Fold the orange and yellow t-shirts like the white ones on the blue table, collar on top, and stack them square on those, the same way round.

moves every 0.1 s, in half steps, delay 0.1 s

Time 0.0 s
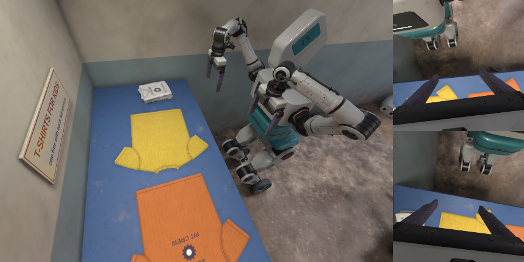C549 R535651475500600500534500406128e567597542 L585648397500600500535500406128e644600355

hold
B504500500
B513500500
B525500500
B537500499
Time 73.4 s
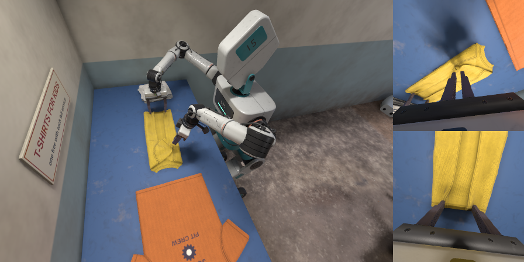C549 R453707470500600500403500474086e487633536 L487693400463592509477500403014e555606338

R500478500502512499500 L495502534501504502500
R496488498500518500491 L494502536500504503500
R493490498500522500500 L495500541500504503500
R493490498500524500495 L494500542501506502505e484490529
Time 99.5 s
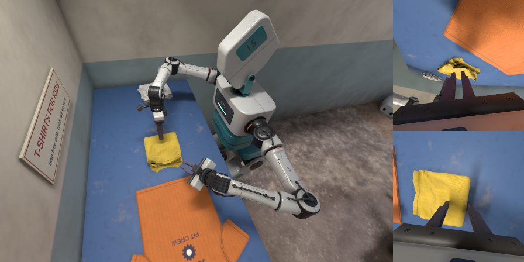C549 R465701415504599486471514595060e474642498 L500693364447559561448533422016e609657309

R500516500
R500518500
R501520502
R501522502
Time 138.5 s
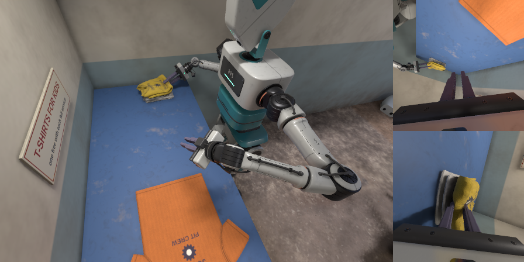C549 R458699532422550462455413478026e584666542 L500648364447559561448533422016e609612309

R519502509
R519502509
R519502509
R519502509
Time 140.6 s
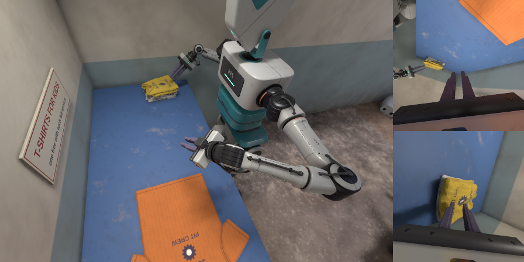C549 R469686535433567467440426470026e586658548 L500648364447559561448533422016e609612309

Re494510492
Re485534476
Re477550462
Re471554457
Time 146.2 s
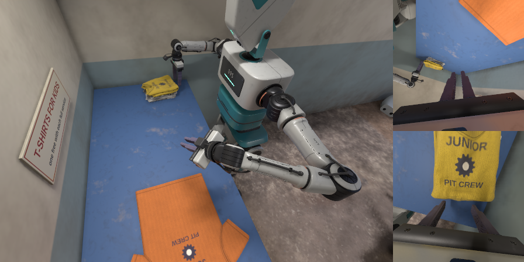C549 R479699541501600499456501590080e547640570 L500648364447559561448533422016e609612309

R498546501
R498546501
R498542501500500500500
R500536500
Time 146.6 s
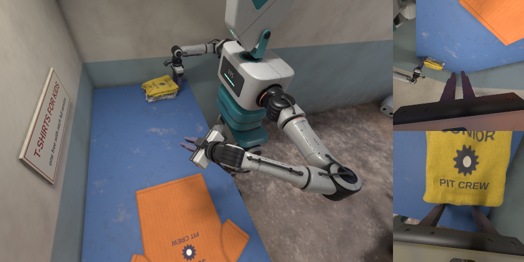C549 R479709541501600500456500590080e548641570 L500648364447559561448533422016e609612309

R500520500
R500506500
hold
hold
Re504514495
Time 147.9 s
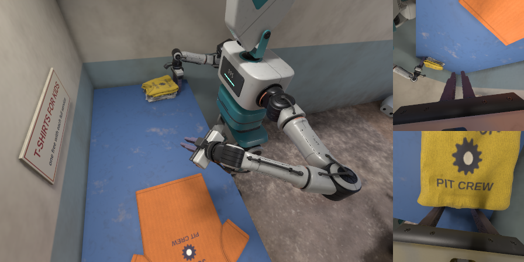C549 R479713541500600500456501590080e550661558 L500648364447559561448533422016e609612309

R494500499
R489500495e490488510
R488500494501500502500e489482515
R491500494e491482514
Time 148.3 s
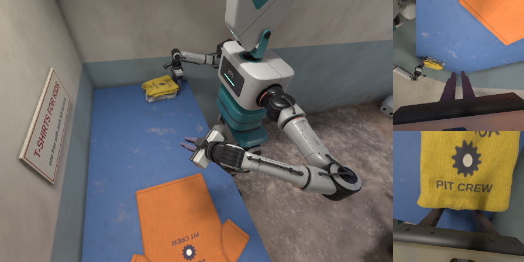C549 R477713540500600500456500590080e548659559 L500648364447559561448533422016e609612309

R490500493e488484511
R489500495e485484511
R490500493e488484511
R490500493e487484509
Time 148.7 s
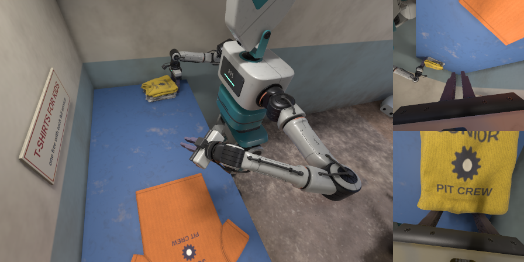C549 R475713539500600501456499590080e545655562 L500648364447559561448533422016e609612309

R491500494
R491500494
R491500494
R488500494
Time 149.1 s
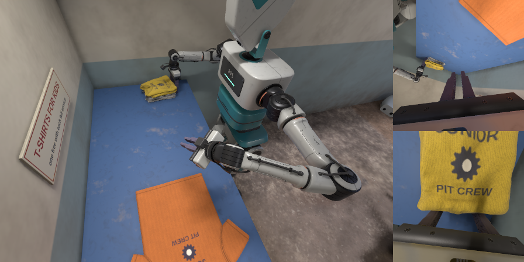C549 R473713538500600501456500590080e543654562 L500648364447559561448533422016e609612309

R488500494
R491500494
R495500496
hold
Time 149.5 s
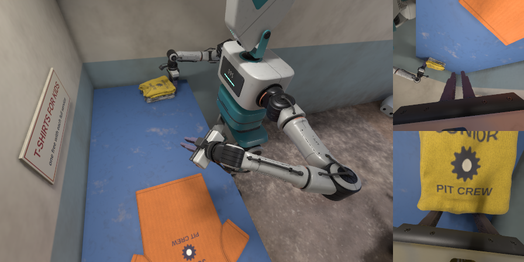C549 R471713537500600500456500590080e541654562 L500648364447559561448533422016e609612309

hold
R494500495
R489500491499500498500
R487498492
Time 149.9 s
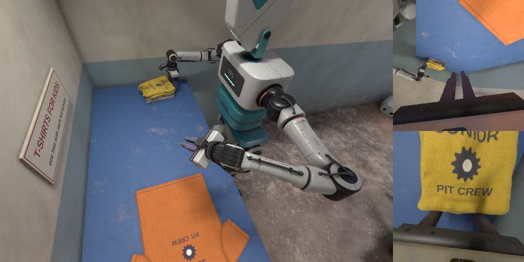C549 R470713535500600500456500590080e539654562 L500648364447559561448533422016e609612309

R488500494
R489500491
R489500491
R488500494
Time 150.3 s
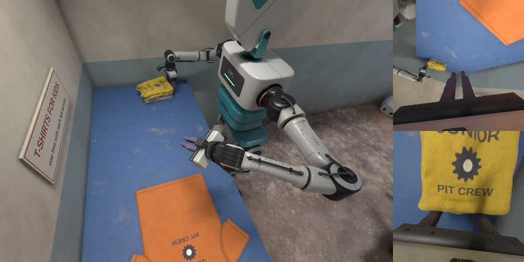C549 R467713534501600500456500590080e536653562 L500648364447559561448533422016e609612309

R492500496
R495500496
hold
hold
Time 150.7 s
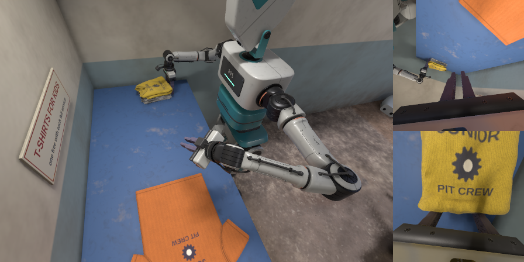C549 R466713533501600500456500590080e535653561 L500648364447559561448533422016e609612309

hold
R510500503498500504500
R519498509498500507500
R520496510498498507500
R519494509496498508500
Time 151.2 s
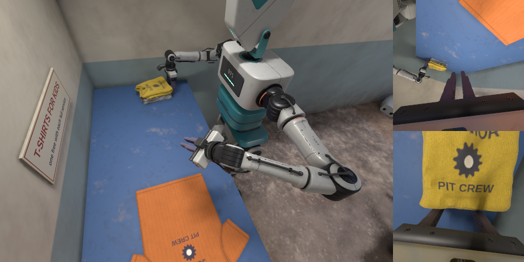C549 R468712534498600499456500590080e539654562 L500648364447559561448533422016e609612309

R512492506495498511500
R505488504495500511494
R500482500495500511500
R500476500495500511490
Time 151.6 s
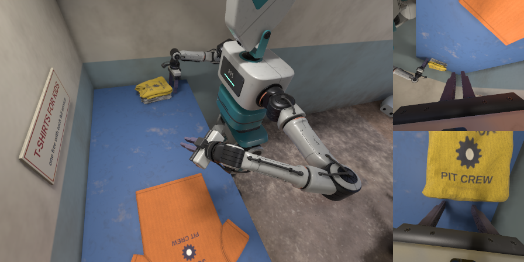C549 R471710535489599495455500589080e549656562 L500648364447559561448533422016e609612309

R500468500494500512500
R500464500494500512485
R499460498494500512500
R499460498492500513496
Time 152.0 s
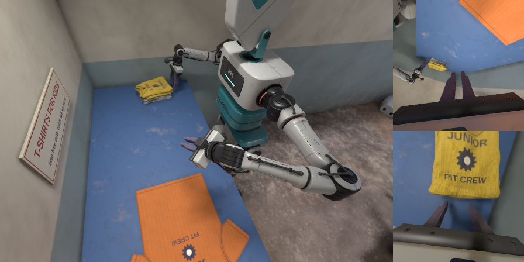C549 R471704535481598491455500589065e553656561 L500648364447559561448533422016e609612309

R497460500493500515500
R497464500495500514496
R496468498494500512500
R492474496494500509496
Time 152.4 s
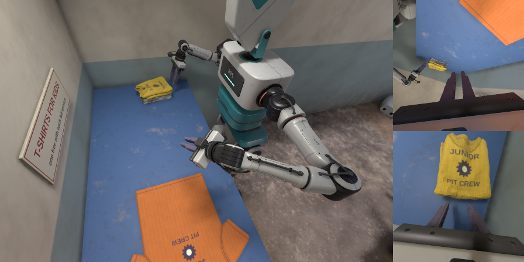C549 R470694535470594486455499589057e559659559 L500648364447559561448533422016e609612309

R484476492494500509500
R479478488496500508496
R476482488496500508500
R473484487496500508500
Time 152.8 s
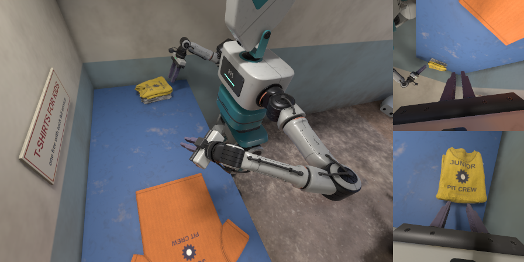C549 R467689533464592482455500589049e557659559 L500648364447559561448533422016e609612309

R473486487498500507500
R475488489498500507495
R476488491498500507500
R481490491498500504500
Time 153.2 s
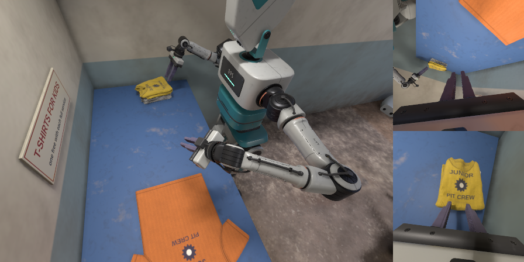C549 R461686530459589480455500589044e554659559 L500648364447559561448533422016e609612309

R490496493
R496500498498500501500
hold
hold
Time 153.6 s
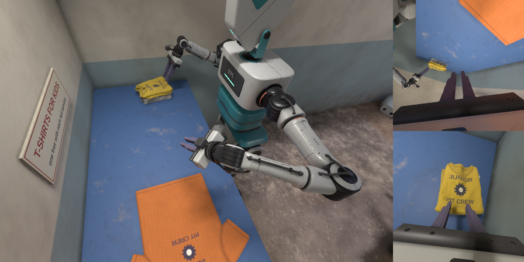C549 R459685529458588479455500589044e553659559 L500648364447559561448533422016e609612309

hold
Re491522481
Re484542465
Re479544458
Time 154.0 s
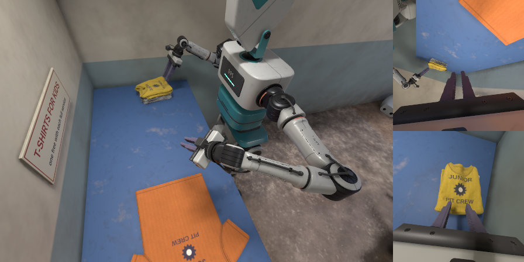C549 R459685530458588479455500589044e552661557 L500648364447559561448533422016e609612309

Re478540459
Re480532465
hold
hold
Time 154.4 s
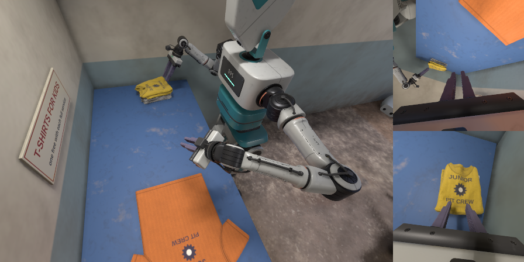C549 R459685529458588478455500589044e547671548 L500648364447559561448533422016e609612309

R492500496
R481500491502500499500e486484518
R475500486e483474527
R474500484502498499505e478478521
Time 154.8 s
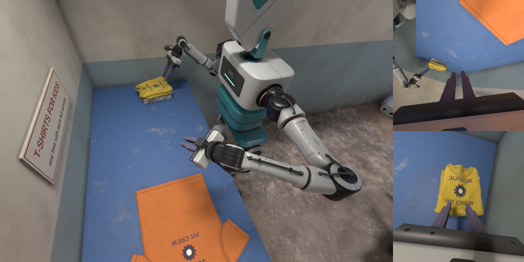C549 R456685528458588479455500589044e545668551 L500648364447559561448533422016e609612309

R472500486
R467500485500498497500
R465500483
R464500482502500499505
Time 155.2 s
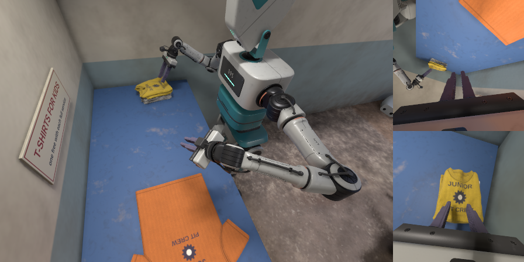C549 R449685524460589479454500589049e537664553 L500648364447559561448533422016e609612309

R463500480502498499500
R463500480500498497500
R463500480500498497500
R461500481502498499506
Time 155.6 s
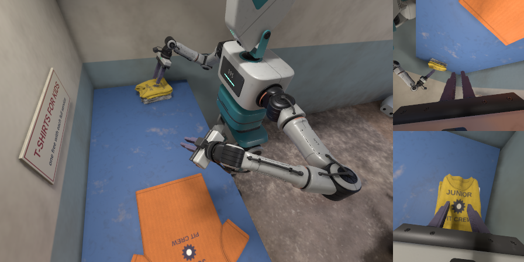C549 R441685520462591480453500588054e528660554 L500648364447559561448533422016e609612309

R463502480502498499500
R463502480500498497500
R462504478e460496482
R461508481500500500500
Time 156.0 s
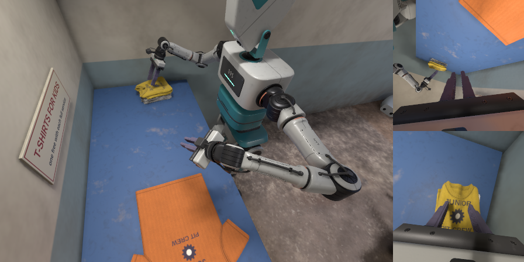C549 R433686516465592481451500587060e519658552 L500648364447559561448533422016e609612309

R464518482
R470524482
R479526488
R491526494
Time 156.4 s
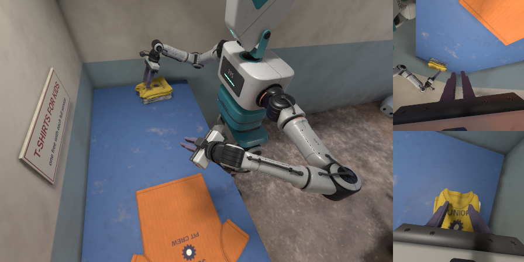C549 R426689512465592481452500587060e514658549 L500648364447559561448533422016e609612309

R496526498
R497528500
R498526501
R500524500
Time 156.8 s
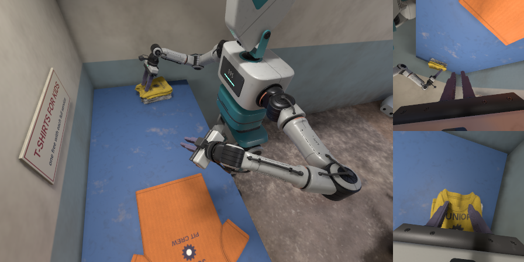C549 R425696511465591481451500587060e515660547 L500648364447559561448533422016e609612309

R500514500
hold
hold
hold
R500502500
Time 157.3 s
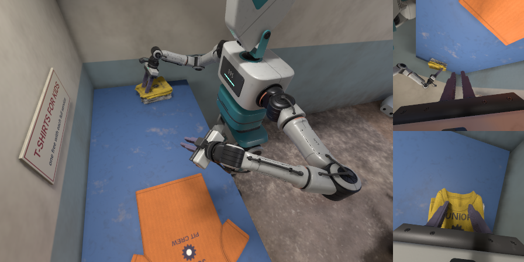C549 R425698511464591480452500587060e516661547 L500648364447559561448533422016e609612309

hold
hold
R500502500
hold
R500502500
R500504500
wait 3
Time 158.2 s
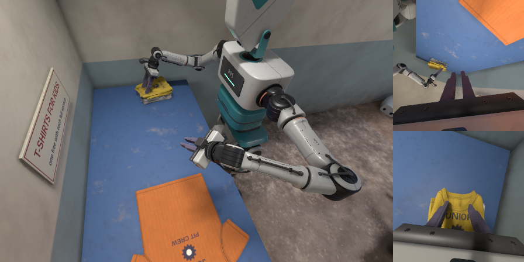C549 R425699511465591480452500587060e516661547 L500648364447559561448533422016e609612309

hold
R500500500500500500505
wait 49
R500500500500500500505
R498500501
hold
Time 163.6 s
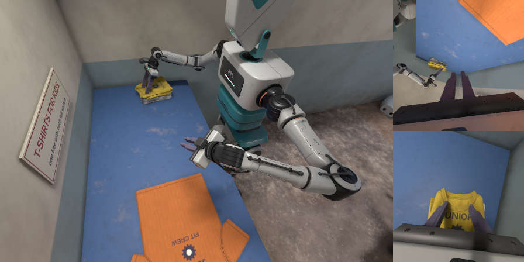C549 R425699511465591480452500587065e516661547 L500648364447559561448533422016e609612309

hold
R500502500500500500504
R500502503
R500500503500500500504
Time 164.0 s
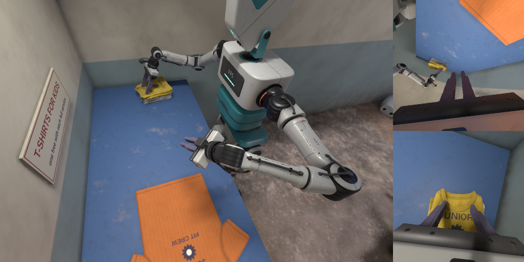C549 R425699511465591480452500587074e516661547 L500648364447559561448533422016e609612309

hold
R498500501
hold
hold
hold
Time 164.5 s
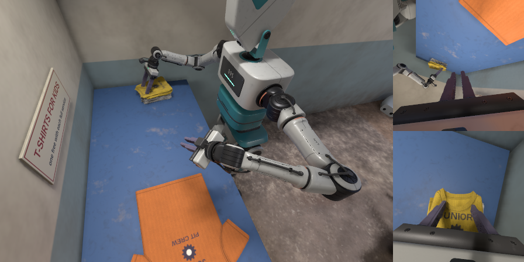C549 R424699512465591480452500587078e516661547 L500648364447559561448533422016e609612309

hold
R500492500
R500482500
R498474501
R500472500
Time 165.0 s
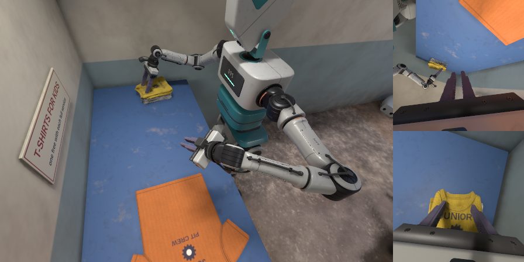C549 R424695512465591480452500587078e515659548 L500648364447559561448533422016e609612309

R500468500
R501466502
R504464502
R507466502
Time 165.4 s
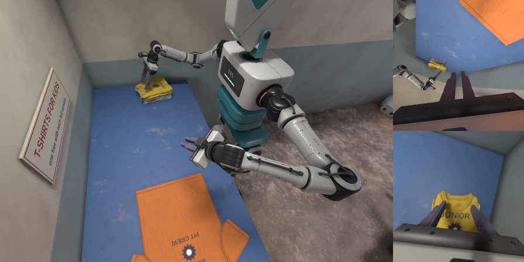C549 R425688512465591480452500588078e513657549 L500648364447559561448533422016e609612309

R510466503e497494502
R514468505
R515470504
R515474507
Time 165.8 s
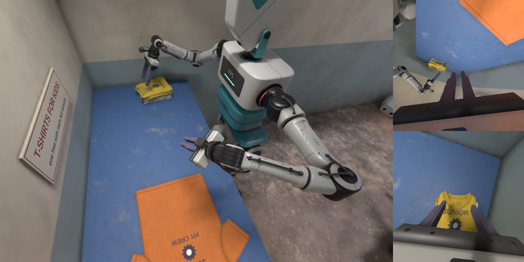C549 R427681513464591480452500588078e513655550 L500648364447559561448533422016e609612309

R514478505
R512482503
R507490502
hold
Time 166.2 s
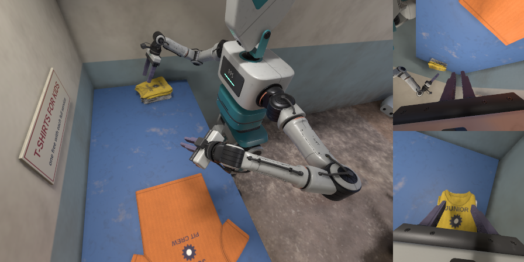C549 R430677514464591480452500587078e514654552 L500648364447559561448533422016e609612309

hold
R494498485503496500500 L502502493497502500500
R486496468504492502496 L506506488494504499500
R482494459504492502500 L507508482493506498500
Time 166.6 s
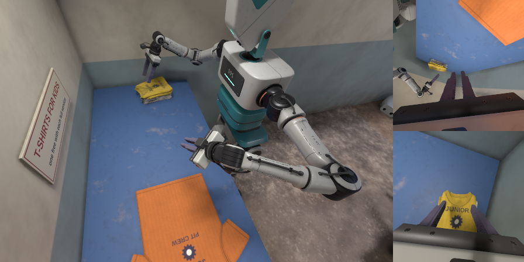C549 R428676511465592481449498586078e511653551 L500648363448561560447532422016e609612309

R481496454504490502500 L507508482493506498500
R480494453505488504500 L510508483493506498500
R479494448504488505494 L510510480490506497500
R481494444502488503500e467504465 L510510480490508497500
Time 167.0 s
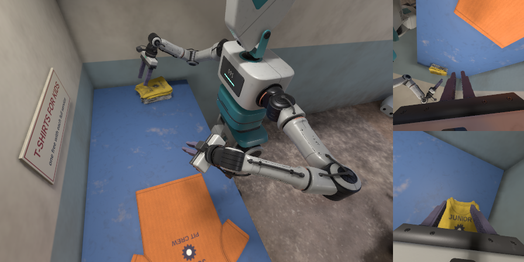C549 R425675502464592482443494582068e506652547 L502650359452565559444529422016e609612309

R483494443504486502500e466504460 L510512480490508497500
R485494439505484504500 L512512476490508497500
R490494438505484504494 L514512475489508495504
R496496436505484504500 L513514473489508495500
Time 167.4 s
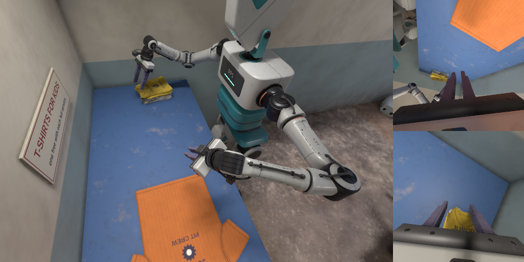C549 R421674488465592481435490575062e499652539 L505652355457570557440525424016e609612309

R502496434506484505500e476488481 L511514475488510497500
R512498435507482502500e478488484 L513514473488510497500
R520500436504480499494 L514514472488510497500
R525500432503480498500 L513514471488510497500
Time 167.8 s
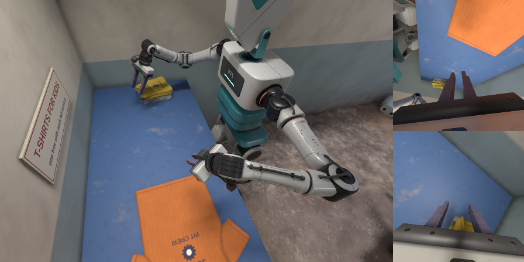C549 R424674472466592480424485564056e492651531 L508656348464577553434519427020e607612309

R528500430503480498500e481488477 L515514469486510495500
R531500428502478496500e479484475 L515516469486510495500
R534500428504478495494e480492465 L515516469486510495504
R536502427504478495500e477488465 L516518468486510495500
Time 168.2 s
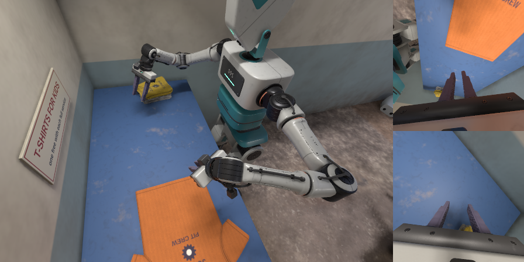C549 R430674459471593478416486552050e488649527 L511659342470582548430515430020e606612308

R539502424504476495500e477486465 L515516467486510495500
R541500423504476495500e477482462 L515516467486512495500
R541500423504478495494e478480459 L516516468486512495500
R541502423502478496500e480486453 L516516468486510495500
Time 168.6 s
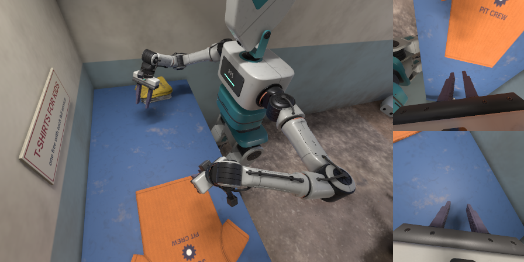C549 R439674440479595477407487534044e482644516 L515663334478588541424510436024e605612308

R544502421502476496500e482484451 L516516468485510496500
R543500424504476495500e481478450 L515516467485512496500
R542500425504478495495e484482445 L515516467486512495504
R540502426504480495500e491490440 L515516467486510495500
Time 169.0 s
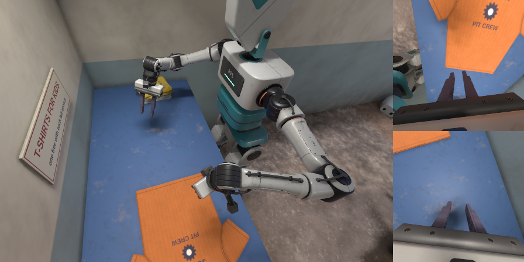C549 R449674423486596477402490517039e478640504 L519666327484593533419507442024e604613308

R540502429502480496500e496494436 L516516468486510495500
R541502430502480496500 L518516470486510495500
R539504432502482496500 L513516471488510497500
R539504434502482496500 L513514471488510497500
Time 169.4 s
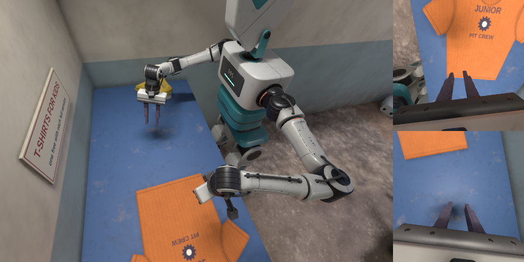C549 R458675407493597478400493502039e478639490 L522670320489596524415504448028e604613308

R540504436503482498500 L515514469488510497500
R538504437502484499500 L514514472488510497500
R538506440500486497493 L513514473488510497506
R536506444502486496500 L513512473488508497500
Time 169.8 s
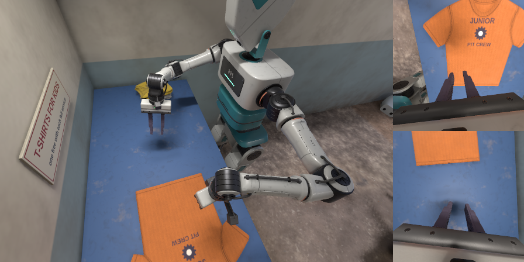C549 R466676395497598479401494490039e479637480 L525673314493598517412502453028e604613308

R535506447503484498500 L514512475489508495500
R534506448502486499500 L512512476489508495500
R533508451500488497500e520498453 L511512477490508497500
R531506455500488497500e521498455 L510510480492508499500
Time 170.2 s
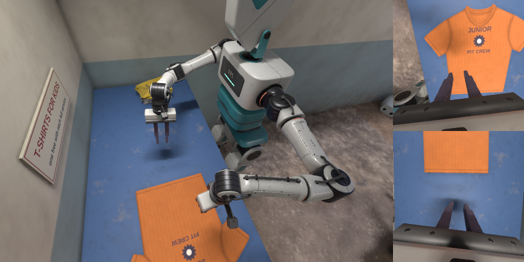C549 R474677384501598482402497479032e482635468 L528675309497600509409501459034e605613308

R528506457502488499500 L510510480492506499500
R526506461502490499500 L509510481492506496500
R526504464500490497500 L507510482492506496500
R522504466500490497500 L507508485493506498500
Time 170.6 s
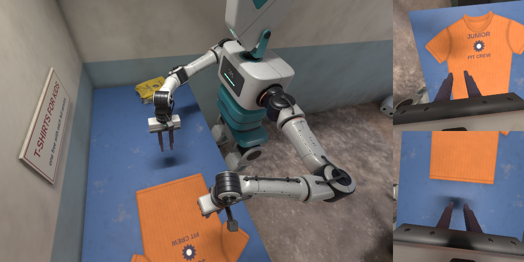C549 R481679374505599483405500470032e488632457 L530678304500600503407501464034e605613308

R520504470500492500500 L508506487494504499500
R514502482500496500500 L504504492
hold
hold
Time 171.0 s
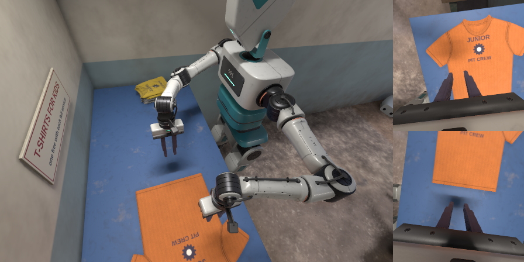C549 R484679369506599484406500466032e490631452 L531679302500600500406500466034e606613308

hold
hold
B499500496
B495500483
B490500466
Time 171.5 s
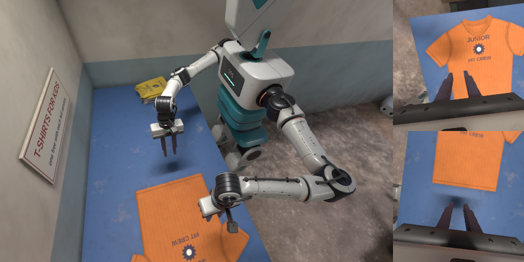C549 R483679371506599484405500467032e491631455 L530679303500600500406500467034e604613308

R500500503 L498498501 B485501450
R498500504 L497498502 B482501440
L498500501498502501500 B481501437
B482501440
